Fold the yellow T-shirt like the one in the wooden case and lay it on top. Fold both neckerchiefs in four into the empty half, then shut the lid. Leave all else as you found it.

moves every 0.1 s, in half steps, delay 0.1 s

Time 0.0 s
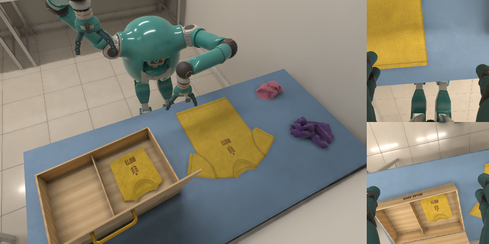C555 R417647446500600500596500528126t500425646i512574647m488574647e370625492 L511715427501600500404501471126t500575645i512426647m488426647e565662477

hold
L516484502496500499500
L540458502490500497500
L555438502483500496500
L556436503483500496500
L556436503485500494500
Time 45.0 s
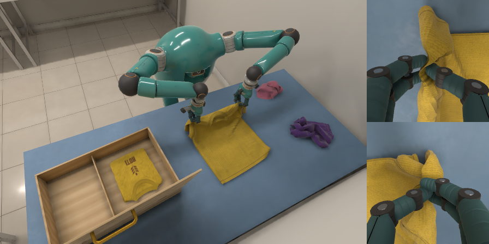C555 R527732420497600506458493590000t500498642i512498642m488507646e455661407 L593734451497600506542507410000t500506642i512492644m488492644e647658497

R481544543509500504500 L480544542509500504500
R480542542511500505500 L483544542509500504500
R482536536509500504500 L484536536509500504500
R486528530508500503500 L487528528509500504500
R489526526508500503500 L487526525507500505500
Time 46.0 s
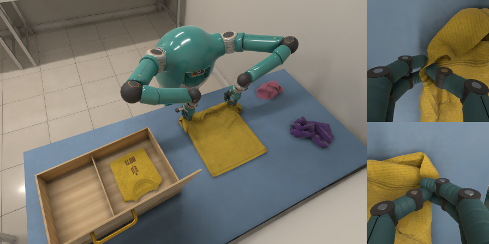C555 R518750438490597522459476588000t500498641i512498642m488507646e457669404 L585752469490597521541524412000t500506642i512492644m488492644e649666493

R494514515 L494516515
R497504505
R500498500500500500500
L500500500
hold
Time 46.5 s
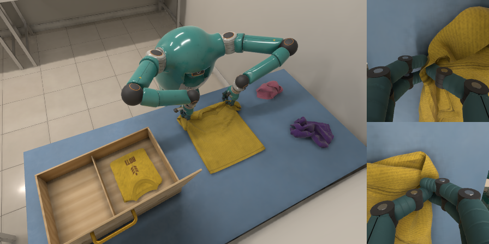C555 R517753441489596524459473587000t500498641i512498642m488507646e457671403 L583754472489596524541526413000t500506642i512492644m488492644e648667493

hold
R499500502m500479489 L499500502t500481489i500516492m500516492
R498500503t500513493i500494497m500485493 L498500503t500484491i500514494m500514494
R498500503t500499500i500506502m500497498e502494501 L499500504t500489495i500510496m500510496
R498500503t500490503i500513504m500505500e502492501 L499498504t500502500i500499500m500499500
R499500504t500484504i500516504m500510501 L497500505t500510503i500493502m500493502
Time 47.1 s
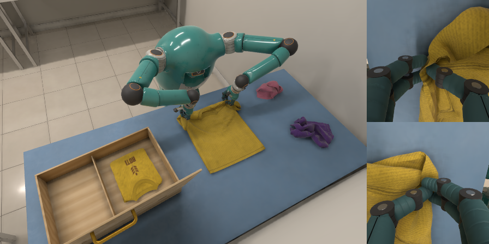C555 R517752442489596524459474587000t500496642i512502643m488508646e457670404 L583754473489596524541526413000t500506642i512491645m488492645e648666493

R498500506t500486504i500511503m500508501 L497502505t500512503i500492502m500492502
Rt500489502i500510501m500509501 L498500503t500514503i500490502m500489502
R498498503t500496500m500504500 L498498503t500507502i500495501m500494501
R497500505t500495500i500507500m500505500 L498498503t500505500i500494500m500494500
R499498504t500497500 L499498504t500503500
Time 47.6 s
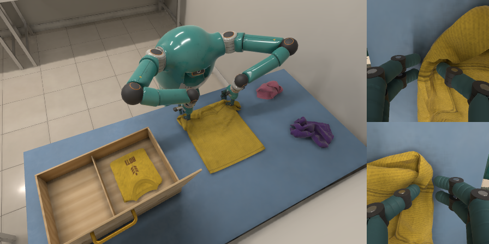C555 R516752443489596524459473587021t500480646i512518646m488518646e457670404 L582754474489596524541527413023t500521646i512481647m488481647e648666493

R499490502t500495500i500506500m500505500 L500488503t500504500i500495500m500496500
R499480502 L502480501t500503500m500497500
R498474499498500499500t500496500i500505500m500505500 L502476501498502499500t500504500i500496500m500496500
R498474499t500497500m500504500 L500474503
R498474499497500500500t500496500i500504500m500504500 L499474502497500500500t500504500i500496500m500496500
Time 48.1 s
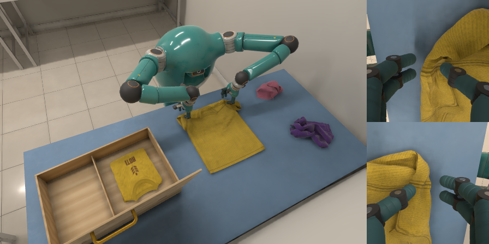C555 R516747443490597524459474588034t500474646i512525646m488525647e455667405 L583749474490597523541525412033t500526646i512475647m488475647e649664495

R500474497497500500500t500496500i500504500m500504500 L503472500m500496500
R498460482497500498500t500495500i500505500m500505500 L518460488497500498500t500505500i500494500m500494500
R497446463495500497500 L532446479495500497500t500503500i500497500m500497500
R495442455492500497500t500494500i500506500m500506500 L537440475492500497500t500506500i500493500m500494500
R497442453492500497500t500497500i500504500m500504500 L537440475492500497500t500503500i500497500m500497500
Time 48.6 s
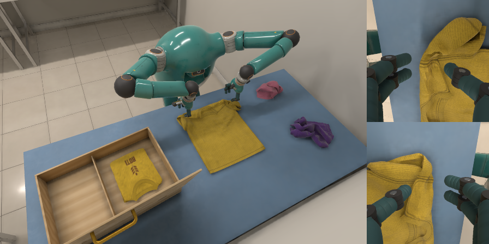C555 R515736437491598519459479589046t500468646i512531646m488531647e449662408 L588737471491598519541521411045t500532646i512469647m488469647e650659504

R497440453492500497500t500493500i500507500m500507500 L537440475493500495500t500507500i500493500m500493500
R497440453492500497500t500497500i500504500m500504500 L537440475493500495500t500503500i500497500m500497500
R497442453492500497500t500493500i500507500m500507500e480480518 L537440475492500497500t500508500i500492500m500492500
R495442455494500498500t500496500i500504500m500503500e483478517 L537442475492500497500t500503500i500497500m500497500
R495442455494500498500t500492500i500507500m500507500 L537442475493500495500t500508500i500492500m500492500
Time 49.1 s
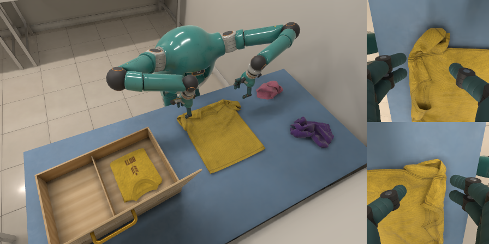C555 R514719424494599513458486590062t500460646i512539646m488539647e442656413 L599721464494599512542513410061t500540646i512462647m488462647e652655512

R497442453492500497500t500497500i500503500m500504500 L539442473493500495500t500503500i500496500m500496500
R498452452492500497500t500493500i500507500m500507500 L537450472495500497500t500507500i500492500m500492500
R500460451494500498500t500496500i500504500m500504500 L535458468494500498500t500504500i500496500m500496500e493488503
R503464451494500498500t500493500i500507500m500507500 L536464467495500497500t500507500i500494500m500493500
R503464451494500498500t500496500i500504500m500504500 L536464467495500497500t500504500m500496500
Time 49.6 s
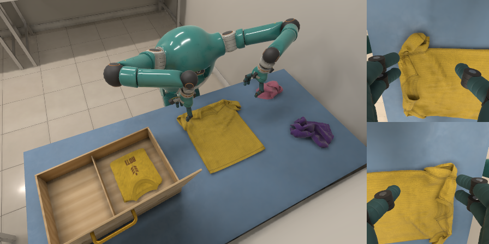C555 R513706411497600507458493590077t500452646i512546647m488546647e441654415 L609708455497600507542507410076t500547646i512454647m488454647e651652514

R503464451494500498500t500494500i500506500m500506500 L536464467495500497500t500506500i500494500m500494500
R503464451496500499500t500497500i500504500 L536464467495500497500
R503464451496500499500t500495500i500506500m500506500 L536464467494500498500t500506500i500494500m500494500
R502464452494500498500t500498500i500503500m500503500e512488501 L536464467494500498500t500503500i500497500m500497500
R502464452494500498500t500494500i500505500m500505500e510486503 L535464468495500497500t500505500i500495500m500495500
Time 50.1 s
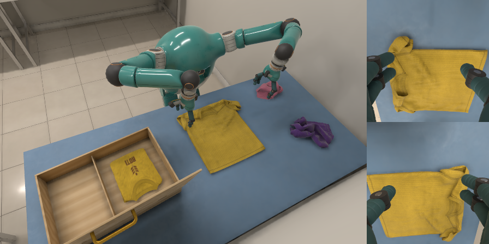C555 R514696397499600503458497591091t500446646i512553647m488554647e444652414 L619698446498600502542502409091t500555646i512447647m488446647e650651512

R503466455494500498500i500504500 L531466470m500496499
R503480472 L518480481498500499500
R500494490 L507494493498500499500
hold
hold
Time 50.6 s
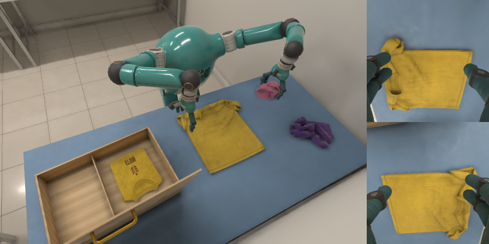C555 R514692391500600500457500590099t500441646i512557647m488557647e446651414 L623693442500600500542500409098t500558646i512443647m488443646e649650510

hold
hold
R512520518506500502500t500503500i500499500m500499500
R520540537509500504500t500510500i500494500m500494500
R524548542511500505500t500503500i500499500m500499500
R524548542513500507500t500510500i500492501m500492501
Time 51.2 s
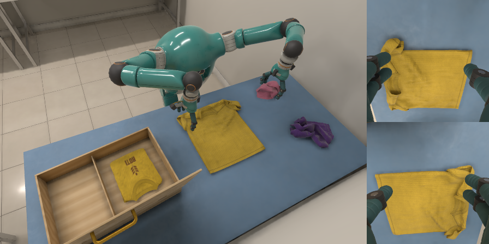C555 R517697396498600504458495590090t500447646i512554647m488554647e448652413 L623693442500600500542500409098t500558646i512443647m488442646e649650510

R524548542514500505500t500498500i500497500m500497500
R524548542512500504500t500500499i500496499m500496499
R523546543511500505500t500500499i500497499m500497499
R523546543513500507500i500496500m500496500
R524546542514500505500t500503500i500496500e530508489
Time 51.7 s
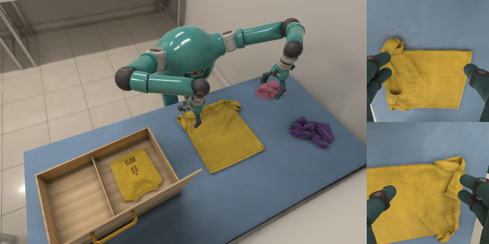C555 R524710408492598516458483589083t500449645i512549646m488548646e455656409 L623693442500600500542500409098t500558646i512443647m488442646e649650510

R524548542512500504500t500504500i500495500m500495500
R524546542511500505500t500504500i500496500
R523546543513500507500i500495500m500495500
R524546542514500505500t500503500
R523548541512500504500t500503500i500495500m500495500
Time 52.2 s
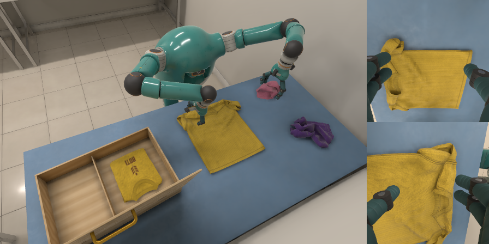C555 R530723420487595527459470586072t500454645i512542646m488543647e464660405 L623693442500600500542500409098t500558646i512443647m488442646e649650510

R523548541511500505500t500504500
R524546542511502505500t500505500i500495500m500495500
R524546542512502504500t500505500
R523546541512500504500t500505500i500496500m500496500
R516542529t500505500
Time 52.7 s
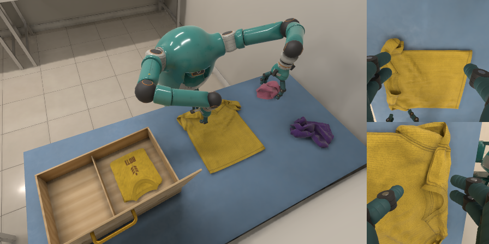C555 R536735431483591538462459583060t500460645i512537646m488537647e475668402 L623693442500600500542500409098t500558646i512443647m488442646e649650510

R508534516502500501500t500507499i500494499m500494499e517512497
R505530511t500515497i500488498m500488498e514508498
R505530511t500502500i500498500m500498500e511512498
R506532512t500498501i500502501m500502501e510514497
R505532511t500496502i500504501m500504501
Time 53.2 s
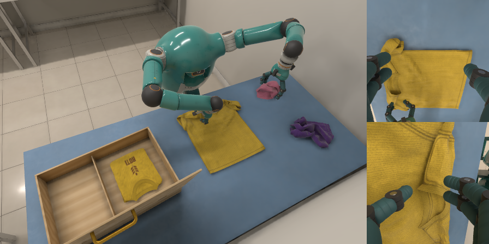C555 R539745436482590539462457582042t500470644i512529646m488529646e479671402 L623693442500600500542500409098t500558646i512443647m488442646e649650510

R505530511
R505528511
R503518507
hold
R500500500
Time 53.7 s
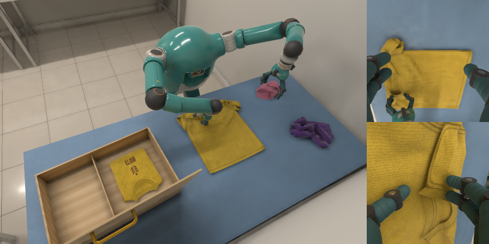C555 R540751438482590539462457582047t500467646i512532646m488532647e481674401 L623693442500600500542500409098t500558646i512443647m488442646e649650510

hold
R499500502
R495502507
R491502513
R486504517
R486504517
R488502516
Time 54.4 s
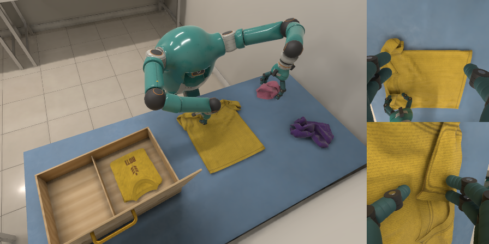C555 R538752441482590539462457582047t500467646i512532646m488532647e480674401 L623693442500600500542500409098t500558646i512443647m488442646e649650510

R491502516
R493502517
R493500517t500499500
R493500517
R494500515t500502500i500497500m500497500
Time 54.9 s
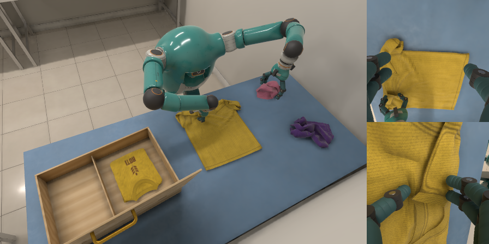C555 R536752445482590539462457582047t500467646i512532646m488532647e479674401 L623693442500600500542500409098t500558646i512443647m488442646e649650510

R496502509t500508498i500495499m500495499
R499502502t500515496i500490498m500489498
R501502498t500525492i500481495m500481495
R502502497t500527489i500478493m500477493
Rt500521491i500481494m500481494
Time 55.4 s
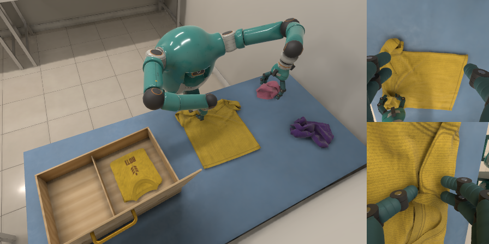C555 R535752447482590539462457582014t500487640i512518643m488517644e479674401 L623693442500600500542500409098t500558646i512443647m488442646e649650510

R501502498t500509498i500490498m500490498
R501502498t500500503i500497502m500497501
R500504497t500498504i500500502m500499502
R500502497t500497504i500500502m500500502
R501502498t500497503i500501501
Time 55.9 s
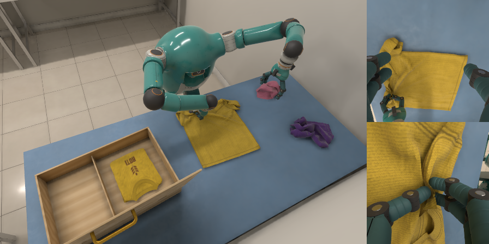C555 R535753446482590539462457582000t500494640i512510643m488510644e479674401 L623693442500600500542500409098t500558646i512443647m488442646e649650510

R501502498t500496502i500502501m500501501
R501502498t500493503i500505502m500504502
R501502498t500493503i500504502
R501502498t500497503i500500502m500501502
Rt500504499i500497499m500497499
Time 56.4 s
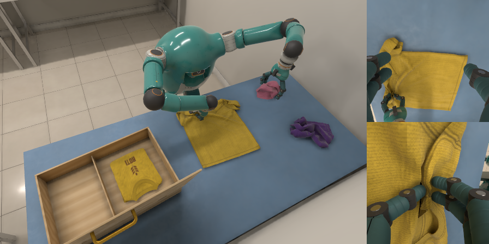C555 R536753446482590539462457582010t500487645i512514646m488513646e480675401 L623693442500600500542500409098t500558646i512443647m488442646e649650510

R500502497t500513494i500490496m500489496
Rt500521489i500484493m500482492
R501502498t500521488i500483492m500482491
Rt500520488i500484493m500482491
R501502498t500521488m500481491
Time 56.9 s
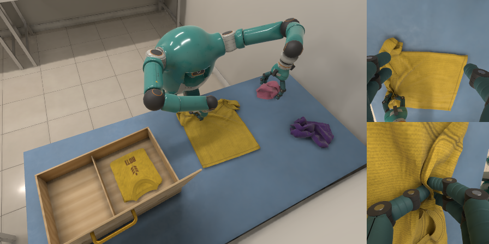C555 R536754445482590539462457582000t500495642i512506644m488508645e480675401 L623693442500600500542500409098t500558646i512443647m488442646e649650510

Rt500521487i500484492
hold
Rm500480490
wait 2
R498490503
R497480508
R496476509
R496476509
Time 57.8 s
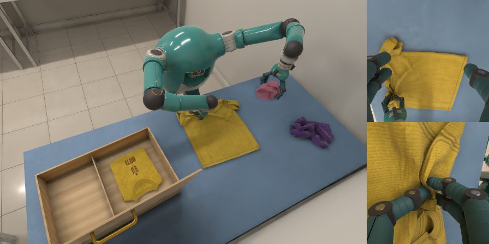C555 R535751446482590539462457582000t500495642i512506644m488508645e479673401 L623693442500600500542500409098t500558646i512443647m488442646e649650510

R496476509
R495478511i500483492
R493478517
R491480523
R489480526e497480505
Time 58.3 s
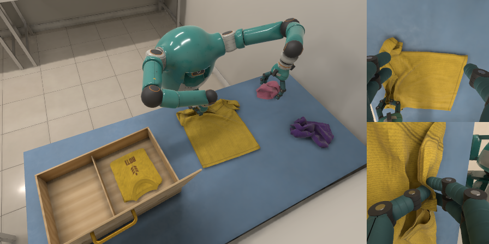C555 R534745450482590539462457582000t500495642i512506644m488507645e477670402 L623693442500600500542500409098t500558646i512443647m488442646e649650510

R490482525
R494488515
hold
hold
hold
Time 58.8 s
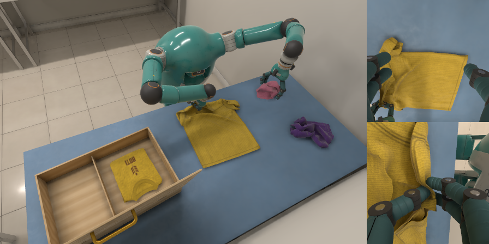C555 R532742454482590539462457582000t500495642i512506644m488507645e477667403 L623694442500600500542500409098t500558646i512443647m488442646e649650510

hold
R495502511
R489504522
R487504525
R489504526
R489504526
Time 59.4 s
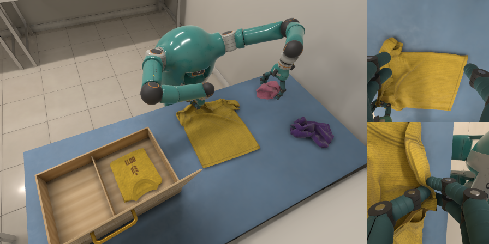C555 R530743458482590539462457582000t500495642i512506644m488507645e477667403 L623693442500600500542500409098t500558646i512443647m488442646e649650510

R489506526503500500500
R487512525
R487518525503500502500
R488520523503500502500
R489520522504500501500
